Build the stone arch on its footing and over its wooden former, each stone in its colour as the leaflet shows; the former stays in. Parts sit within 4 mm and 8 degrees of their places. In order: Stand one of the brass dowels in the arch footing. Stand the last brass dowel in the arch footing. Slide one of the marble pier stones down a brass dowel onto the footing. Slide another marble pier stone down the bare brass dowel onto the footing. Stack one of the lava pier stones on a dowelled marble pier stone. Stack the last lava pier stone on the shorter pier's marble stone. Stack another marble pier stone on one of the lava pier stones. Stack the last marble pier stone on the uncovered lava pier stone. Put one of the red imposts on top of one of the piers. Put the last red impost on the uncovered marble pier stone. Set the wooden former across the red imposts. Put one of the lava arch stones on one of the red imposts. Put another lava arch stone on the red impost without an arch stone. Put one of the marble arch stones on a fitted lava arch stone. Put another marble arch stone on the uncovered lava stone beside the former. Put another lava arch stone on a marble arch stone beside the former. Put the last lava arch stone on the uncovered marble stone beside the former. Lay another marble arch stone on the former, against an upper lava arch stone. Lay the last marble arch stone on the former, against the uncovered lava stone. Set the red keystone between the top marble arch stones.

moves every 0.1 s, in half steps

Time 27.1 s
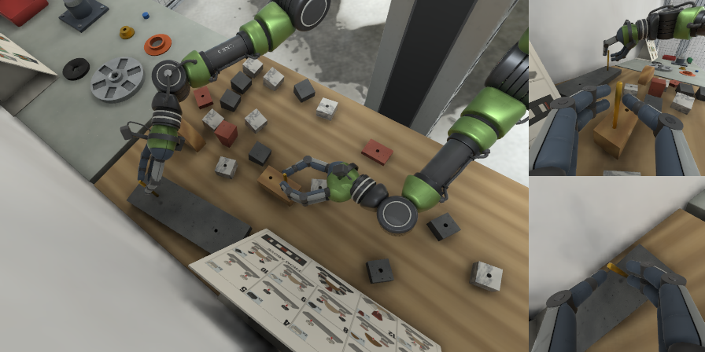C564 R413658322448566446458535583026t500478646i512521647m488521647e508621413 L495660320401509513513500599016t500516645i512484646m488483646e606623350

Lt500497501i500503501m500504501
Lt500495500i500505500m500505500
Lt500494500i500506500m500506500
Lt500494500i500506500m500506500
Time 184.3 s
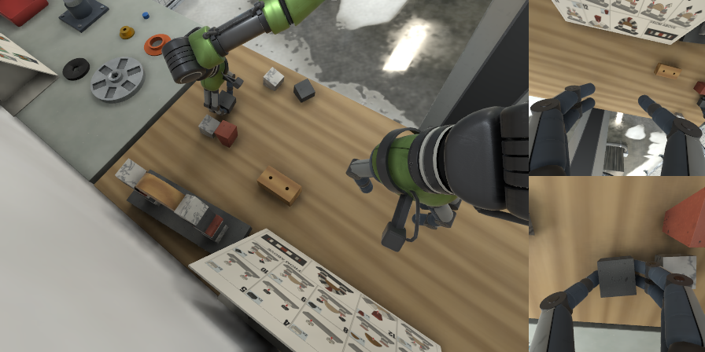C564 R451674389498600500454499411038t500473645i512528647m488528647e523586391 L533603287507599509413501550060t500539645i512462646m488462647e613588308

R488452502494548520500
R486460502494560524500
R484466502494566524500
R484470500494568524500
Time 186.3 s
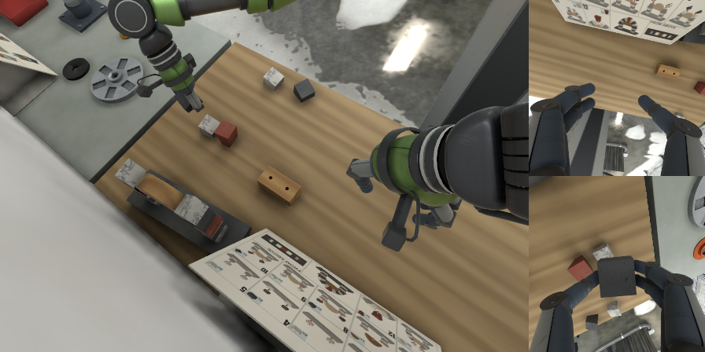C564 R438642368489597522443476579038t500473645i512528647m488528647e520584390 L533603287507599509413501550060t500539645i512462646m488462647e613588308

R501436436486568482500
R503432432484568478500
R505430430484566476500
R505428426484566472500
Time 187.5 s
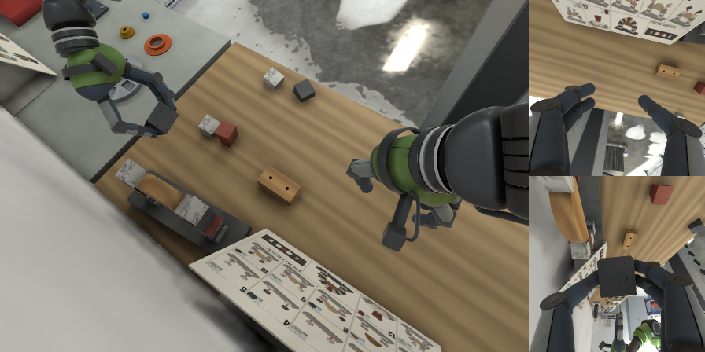C564 R441606328550583476542501591038t500473644i512528647m488528647e504568383 L533603287507599509413501550060t500539645i512462646m488462647e613588308

R507448454490530472500
R506468474494518482500
R504482488
hold
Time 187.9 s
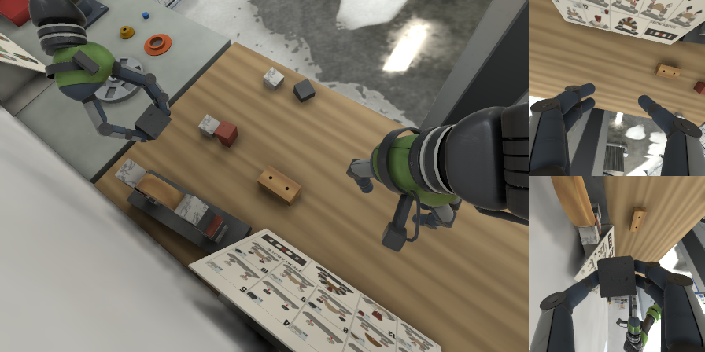C564 R441601324555577467551500586038t500473644i512528647m488528647e503566382 L534603287507599509413501550060t500539645i512462646m488462647e613588308

R504496500
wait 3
L504500500
R504506502e496504498 L504508500e496506498
R504520502e496520498 L504522500e496522498
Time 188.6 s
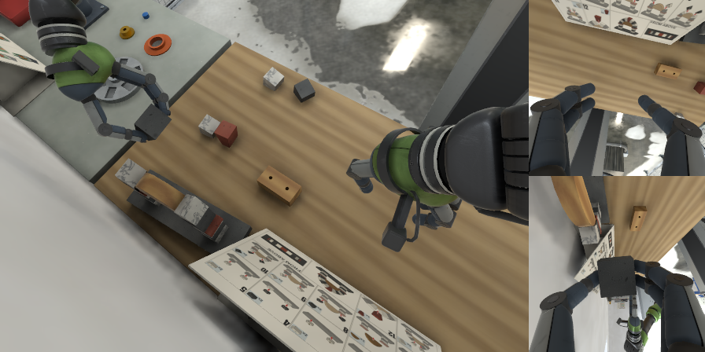C564 R441601323555576467551500586038t500473644i512528647m488528647e503566382 L534604287507599509413501550060t500539645i512462646m488462647e613588308

R504540502e496538498 L504540500e498540498
R504554500e498548498 L502556500e500552500
R502564500e498552498 L502566500e500556500
R504560500e498552498 L504564500e500556500
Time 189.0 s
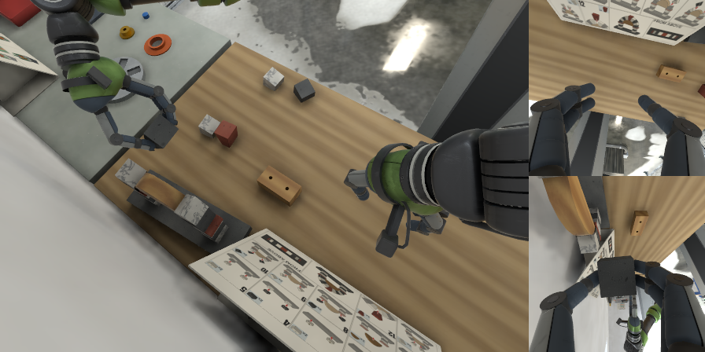C564 R441610324556576467551500586038t500473644i512528647m488528647e503574382 L533612287507599509413501550060t500539645i512462646m488462647e614596308

R504556500e498550498 L504558502e500554500
R504548500e498548498 L504550502e498552498
R504546500e496548498 L504548502e496550498
R504540502e496548498 L504542500e494550496
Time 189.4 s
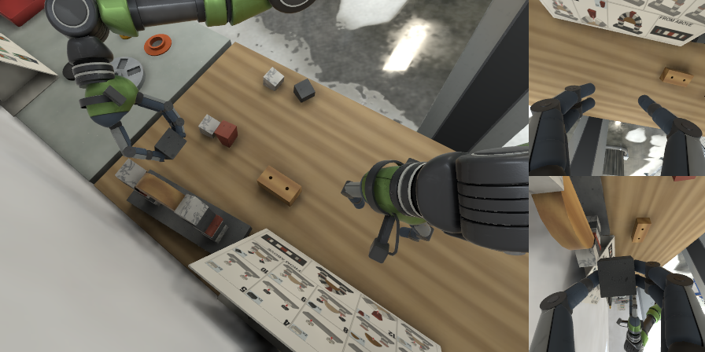C564 R441620323556576467551500586038t500473644i512528647m488528647e503584382 L533622287507599509413501550060t500539645i512462646m488462647e614606308

R502526502t500521493e496536498 L504528500e492538496
hold
R504500500
hold
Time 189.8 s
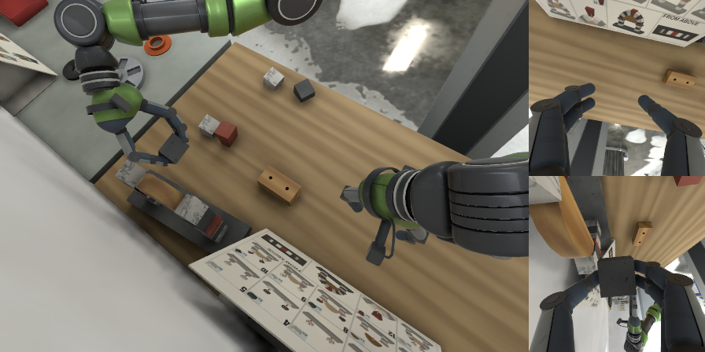C564 R441624324555577467551500586038t500473645i512528647m488528647e503589382 L533626287507599509413501550060t500539645i512462646m488462647e613611308

hold
hold
hold
R508492466498500502500
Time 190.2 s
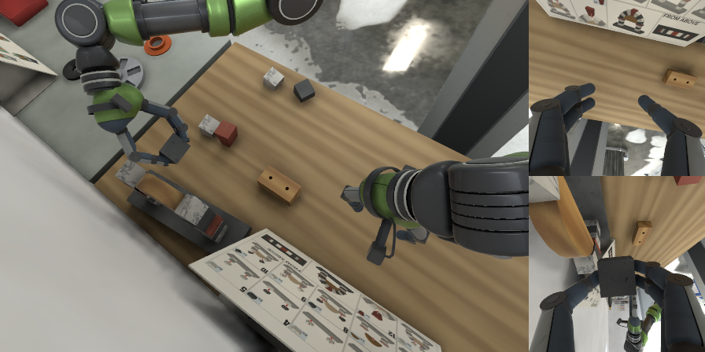C564 R442624324555576467551500586038t500473645i512528647m488528647e503589382 L534626287507599509413501550060t500539645i512462646m488462647e613611308

R511490430
R517498396
R517512388
R513524410
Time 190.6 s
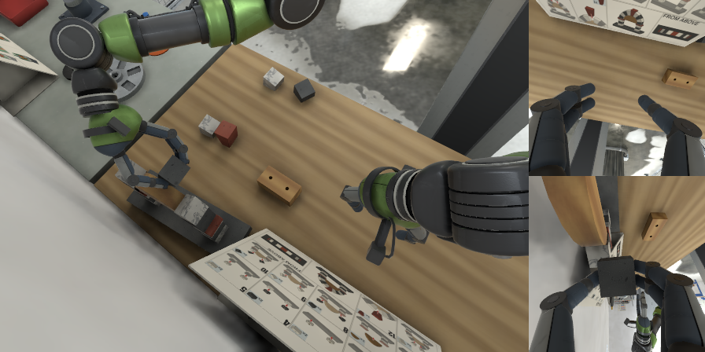C564 R443624309555576467551501586038t500473645i512528647m488528647e502585375 L534626287507599509413501550060t500539645i512462646m488462647e613611308

R507530440502502500500
R504524470
R504514486
hold
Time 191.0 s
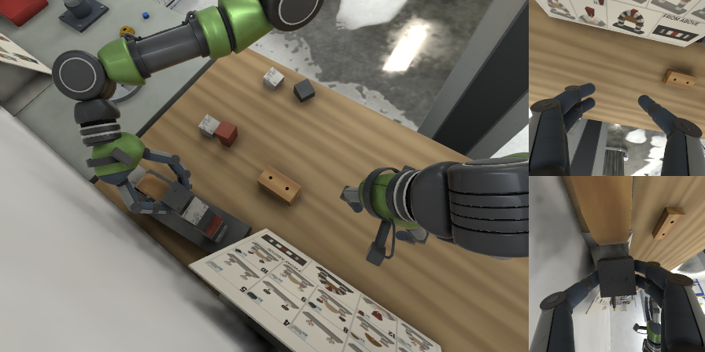C564 R443629301555577467551500586038t500473645i512528647m488528647e501582370 L533626287507599509413501550060t500539645i512462646m488462647e613611308

hold
hold
hold
R504496500
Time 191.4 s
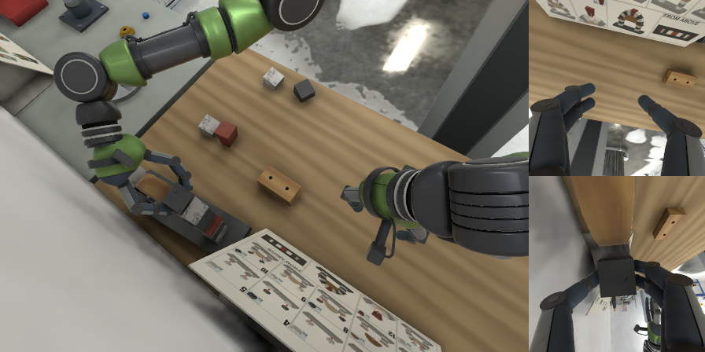C564 R444629301555577467551500586038t500473645i512528647m488528647e501582370 L534626287507599509413501550060t500539645i512462646m488462647e613611308

hold
hold
R500506502
R498514502500498500500
R496516504
